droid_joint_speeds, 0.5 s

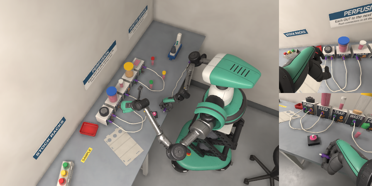R joints 76 22 -98 122 19 -75 118, 371 122 1, 0 45 -89, 100 0 -1, 2, tips 17 33 108, 19 57 106, 6 43 67, -10 40 59, -21 40 54. L joints 86 77 -54 107 74 -76 61, 552 342 260, 15 -33 -93, -91 -42 0, 16, tips 17 -25 107, 17 -69 108, 6 -44 74, -10 -40 66, -21 -39 60. Torso joints 215. Base. Camera 87 978 1594, 28 -48 -83, -88 -47 -3

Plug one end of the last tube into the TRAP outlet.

[0.08, -0.06, 0.25, 0.09, 0.30, -0.35, 0.13, 1.00, -0.003, -0.019, 0.013, -0.004, 0.015, 0.010, 0.000, 0.002, -0.006, -0.001, 0.002, -0.005, -0.001, 0.004, -0.004, 0.00, 0.00, 0.00, 0.00, 0.00, 0.00, 0.00, 0.83, 0.000, 0.000, 0.000, 0.000, 0.000, 0.000, 0.000, 0.000, 0.000, 0.000, 0.000, 0.000, 0.000, 0.000, 0.000, 0.000, 0.000, 0.000, 0.000]
